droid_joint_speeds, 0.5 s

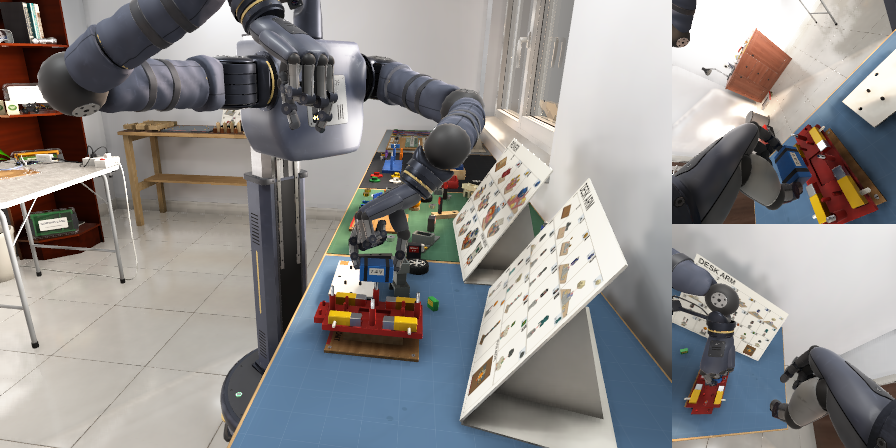R joints 88 77 -57 116 88 -84 25, 471 -331 1142, 0 0 -100, 97 26 0, 16, tips 15 25 124, 15 69 126, 6 44 74, -10 40 66, -22 39 59. L joints 79 -8 -89 55 115 -65 -91, 493 -206 899, 19 -21 -96, 75 66 0, 32, tips 18 -16 124, 13 -80 125, 6 -45 63, -10 -43 56, -22 -42 51. Torso joints 679. Base. Camera 980 -722 1216, -71 62 -33, 66 75 0

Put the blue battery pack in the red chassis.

[0.00, 0.00, 0.00, 0.00, 0.00, 0.00, 0.00, 0.83, 0.000, 0.000, 0.000, 0.000, 0.000, 0.000, 0.000, 0.000, 0.000, 0.000, 0.000, 0.000, 0.000, 0.000, 0.000, -0.22, -0.08, -0.02, -0.22, -0.09, 0.05, -0.20, 0.82, -0.002, 0.001, 0.001, 0.000, 0.000, 0.000, 0.000, 0.000, 0.000, 0.000, 0.000, 0.000, 0.000, 0.000, 0.000, 0.000, 0.000, 0.000, 0.000]
